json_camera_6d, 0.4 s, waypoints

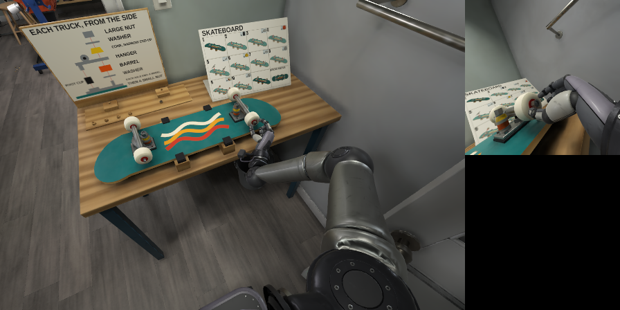R 87 -113 764, -39 -72 57, 83 -54 -12, 15, tips 12 20 104, 13 58 105, 6 37 61, -8 34 53. Base. Head -25 52. Camera 637, 0 -62 -79
{"arm": {"position": [0.087, -0.113, 0.764], "rotation": [-0.397, -0.429, -0.812, 0.833, -0.540, -0.121], "gripper": 0.015, "thumb": [0.012, 0.020, 0.104], "index": [0.013, 0.058, 0.105], "middle": [0.006, 0.037, 0.061], "ring": [-0.008, 0.034, 0.053]}, "base": [0.000, 0.000, 0.000], "head": [-0.435, 0.906]}

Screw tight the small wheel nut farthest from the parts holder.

{"arm": {"position": [0.087, -0.113, 0.763], "rotation": [-0.916, 0.239, -0.323, 0.101, -0.642, -0.760], "gripper": 0.014, "thumb": [0.012, 0.021, 0.104], "index": [0.013, 0.058, 0.105], "middle": [0.006, 0.036, 0.062], "ring": [-0.008, 0.034, 0.055]}, "base": [0.000, 0.000, 0.000], "head": [-0.435, 0.906]}
